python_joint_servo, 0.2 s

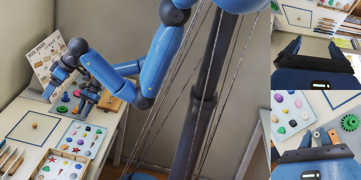R joints -10 2 65 34 -55 103, 449 -50 34, 19 50 -85, 94 -35 1, 33. L joints 13 2 129 6 -106 -10, 482 285 356, 43 0 -90, 0 100 0, 94. Torso joints 815. Base. Camera 31 1371 1071, 10 -86 -50, -97 -20 15
right.servo_j([-0.167, 0.041, 1.139, 0.593, -0.963, 1.797])
right.gripper.move(0.033)
left.servo_j([0.222, 0.038, 2.248, 0.098, -1.855, -0.176])
left.gripper.move(0.094)
torso.move(0.815)
base.move(0.000, 0.000, 0.000)

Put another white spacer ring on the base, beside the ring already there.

right.servo_j([-0.165, 0.057, 1.091, 0.607, -0.937, 1.772])
left.servo_j([0.222, 0.038, 2.249, 0.098, -1.855, -0.176])
